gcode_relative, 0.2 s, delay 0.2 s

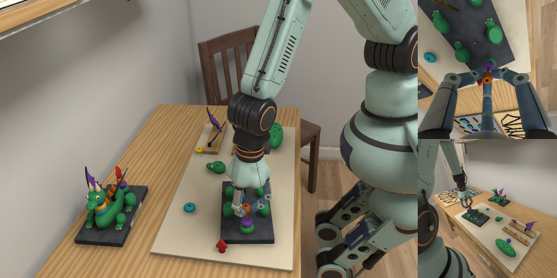R 325 341 107, 7 0 -100, -62 78 -4, 16, tips 0 -16 146, 14 8 146, -14 8 146. Base. Camera 243 934 684, 22 -81 -54, -98 -20 -8

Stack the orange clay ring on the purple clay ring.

G91 G1 X0.0 Y0.0 Z0.0 A0.0 B0.0 C0.0 S1.6
